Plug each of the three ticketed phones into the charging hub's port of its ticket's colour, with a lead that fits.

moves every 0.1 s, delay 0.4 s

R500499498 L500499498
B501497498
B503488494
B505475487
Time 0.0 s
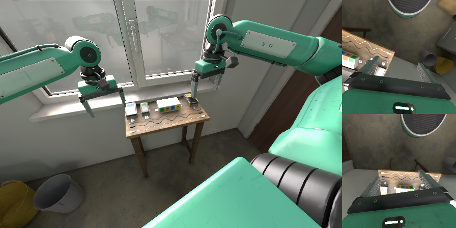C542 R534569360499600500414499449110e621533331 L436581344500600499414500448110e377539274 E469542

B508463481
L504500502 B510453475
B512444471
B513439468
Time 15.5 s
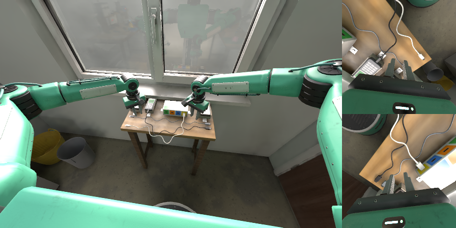C546 R535632372500600500433500575027e600542317 L448634377500600500416500445023e377563322 E507546

R522512487500531500500 L483512486499469500500
R514515493500525500500 L491515492500476500500
R507515496500517500500 L496514496500484500500
R502509498500509500500 L499509498500491500500
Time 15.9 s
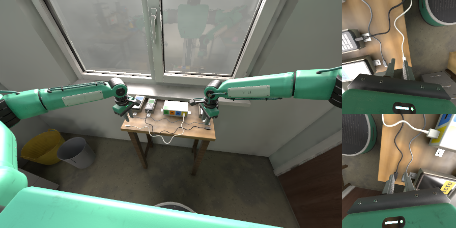C546 R549634364500600500480500598027e612539311 L436635369500600501456501410023e366563313 E507546

hold
R500500499
hold
hold
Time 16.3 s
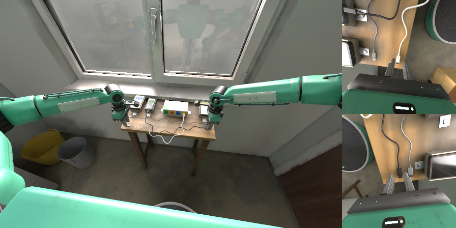C546 R554639361500600500511500599027e617540308 L433641366500600500484500401023e362566308 E507546

R500504500500502500500
R499509501500503500500
R499510501500503500500
R499508501
R500507499
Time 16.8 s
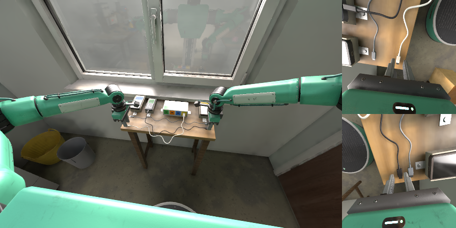C546 R554640361500600500514500599027e617541308 L433642366500600500487500401023e363566308 E507546

R500506499
R500503499
hold
hold
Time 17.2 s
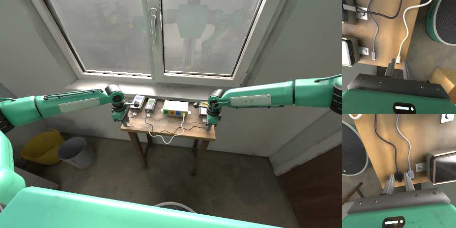C546 R553644362500600500517500598027e615543309 L433642366500600500487500401023e363566308 E507546

R500501499500500500473
hold
hold
hold
hold
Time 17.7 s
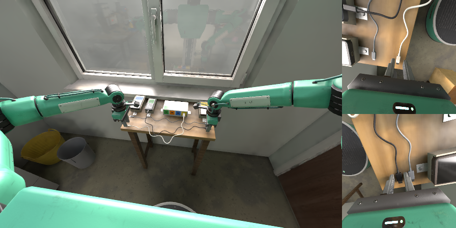C546 R553646362500600500517500598027e615544310 L433642366500600500487500401023e363566309 E507546

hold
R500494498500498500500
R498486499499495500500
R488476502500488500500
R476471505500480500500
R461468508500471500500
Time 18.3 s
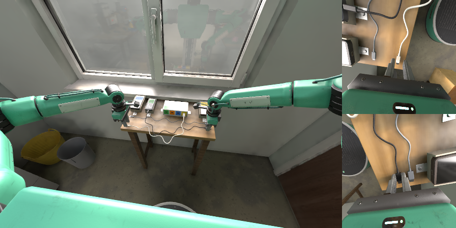C546 R553646362500600500517500598015e615544310 L433642366500600500487500401023e363566309 E507546

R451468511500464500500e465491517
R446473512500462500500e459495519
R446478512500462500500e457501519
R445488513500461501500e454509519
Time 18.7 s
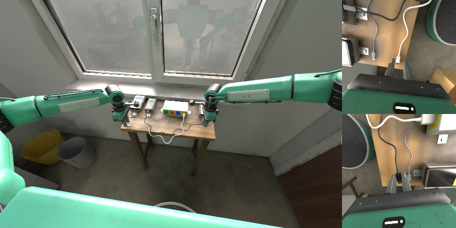C546 R546636364500600500495500600016e613541311 L433641366500600500487500401023e362566309 E507546

R443497514500461501500
R442508514500461500500
R442515515500461500500
R450519513500465501500
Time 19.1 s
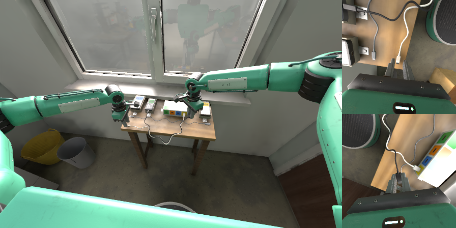C546 R523625369501600500443501582015e597538318 L433642366500600500487500401023e363566308 E507546

R461520511501471501500
R479519510501481501500
R493518508501489501500
R501512507
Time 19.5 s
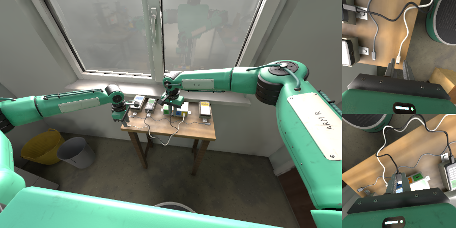C546 R499630376501600499407501538015e575546325 L433642366500600500487500401023e363566308 E507546

R503504507
hold
hold
hold
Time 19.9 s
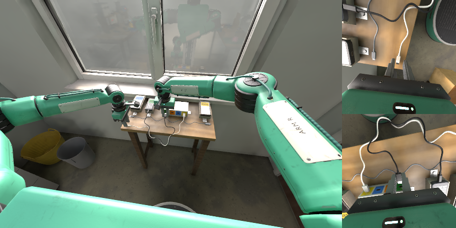C546 R491638380500600500401500513015e563555326 L433641366500600500487500401023e363566308 E507546

R501499500
hold
hold
hold
hold
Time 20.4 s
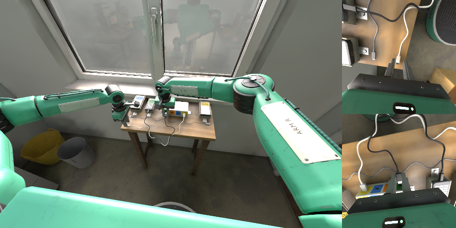C546 R491638381500600500401500514015e562557326 L433641366500600500487500401023e363566308 E507546

hold
R500499501
R500499503
R501499503
R501499503
R501499504
R501499505
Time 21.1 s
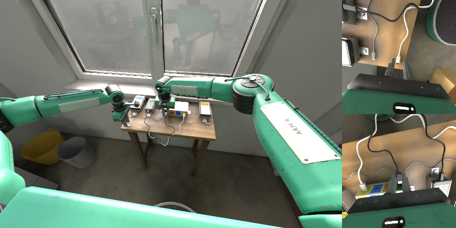C546 R491638382500600500401500514015e561557326 L433641366500600500487500401023e363566308 E507546

R502498507
R502498509
R502499509
R502499508
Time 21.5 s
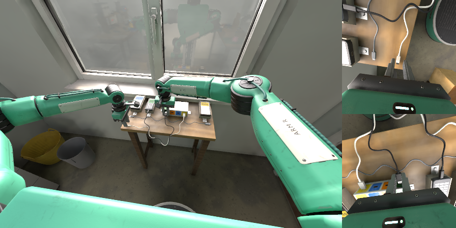C546 R491638384500600500401500514015e560558326 L433641366500600500487500401023e363566308 E507546

R501499506502500500500
hold
R501499503
R501499500
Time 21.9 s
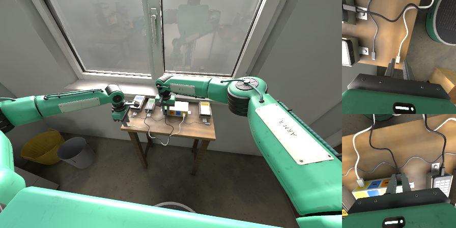C546 R491638386500600499401500514015e558559326 L433641366500600500487500401023e363566309 E507546

R500499498
R500498497
hold
hold
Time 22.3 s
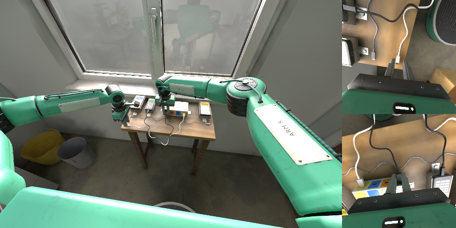C546 R491639387500600499401501513015e558559327 L433641366500600500487500401023e363566309 E507546

R500498497500500500512
hold
hold
hold
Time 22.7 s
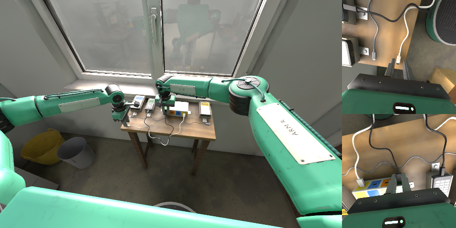C546 R491638386500600500401500514015e559558326 L433642366500600500487500401023e363566308 E507546

hold
R501493498500501500500
R503486496500504500497
R513483493500512500500e513486500
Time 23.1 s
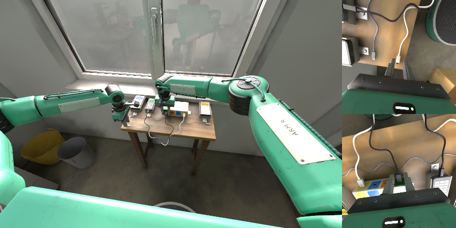C546 R491638385501600500401501513027e559558326 L433641366500600500487500401023e363566308 E507546

R527484490500520500500e527483499
R543490488500528500500e541484497
R555497486500534500500e550486494
R560501485500537500500
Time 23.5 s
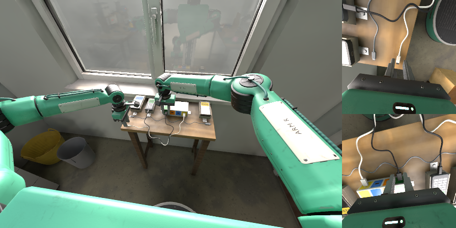C546 R492635385501600500402501518024e560556326 L433642366500600500487500401023e363566308 E507546

R559501485500538500500
R559501485500538500500
R559501485500537500500
R559501486500537500500e543490481
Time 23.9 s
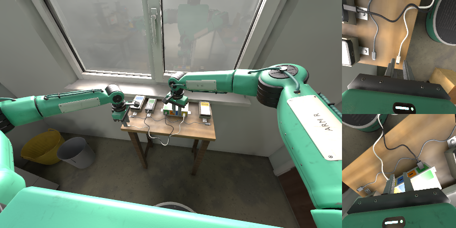C546 R511632380501600500418500558024e577549325 L433642366500600500487500401023e363566308 E507546

R558502486500537500500
R548507488500533500500
R537513490500528500500
R521515494500520499500
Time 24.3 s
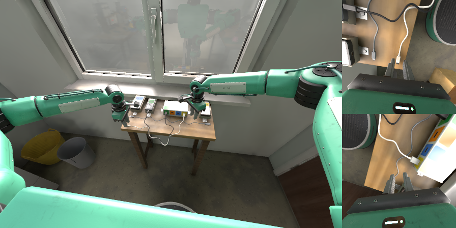C546 R536633374500600500461500592024e599544318 L433642366500600500487500401023e363566308 E507546

R509513497500511499500
R501508499500505500500
hold
hold
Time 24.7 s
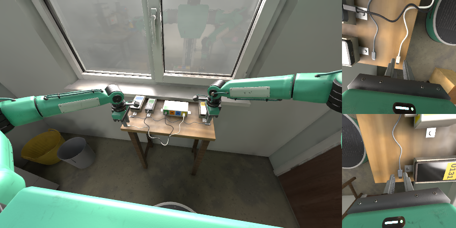C546 R554637369500600500506500600024e613542310 L432642366500600500487500401023e362566308 E507546

hold
R499503501500501500500
R498506502500503500500
R498508501
R499507501
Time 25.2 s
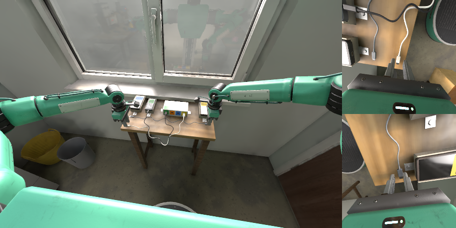C546 R555640369500600500513500599024e614544310 L433642366500600500487500401023e363566308 E507546

R500507500
R501506499
hold
R500500499
